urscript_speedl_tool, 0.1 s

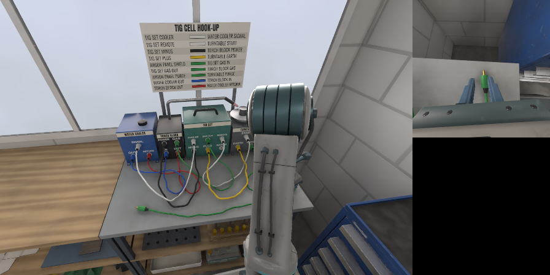R 374 609 481, 48 87 14, 28 0 -96, 26. Base. Head -11 37. Camera 653, 0 60 80, 100 0 0

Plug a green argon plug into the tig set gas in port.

speedl(in_tool([0.000, 0.000, 0.000, 0.00, 0.00, 0.00]), a=5)
rq_move(194)
set_base([0.000, 0.000, 0.00])
set_head([0.00, 0.00])
